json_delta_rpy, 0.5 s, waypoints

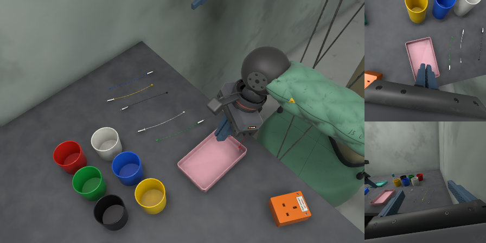R 592 -115 997, 74 67 -7, 67 -73 9, 110. L 534 307 920, 36 7 -93, 20 -98 0, 3. Camera 626 679 1577, -1 -54 -84, -99 9 -5

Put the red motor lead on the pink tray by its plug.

{"right": {"position": {"x": 0.4, "y": 0.0, "z": -0.2}, "rotation": {"roll": 0.1, "pitch": -0.1, "yaw": 0.0}}, "left": {"position": {"x": 84.1, "y": 12.0, "z": -64.1}, "rotation": {"roll": 0.3, "pitch": -0.1, "yaw": 0.0}, "grip": 0.00}}
